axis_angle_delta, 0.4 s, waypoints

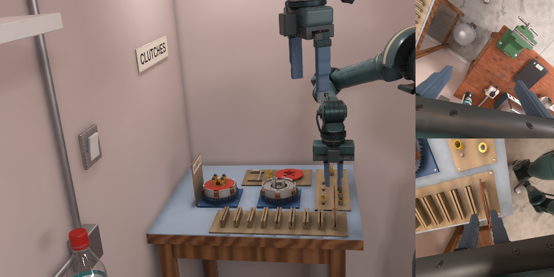R 294 -209 131, 0 -1 -100, -92 39 -1, 21. L 516 213 538, 0 0 -100, 0 100 0, 110. Base. Camera 823 1022 724, -14 -94 -31, -98 18 -9

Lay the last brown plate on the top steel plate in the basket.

right position: -0.1 0.1 -2.4; rotation: 0.91 0.21 -0.36 0.3
left position: 0.0 0.0 0.0
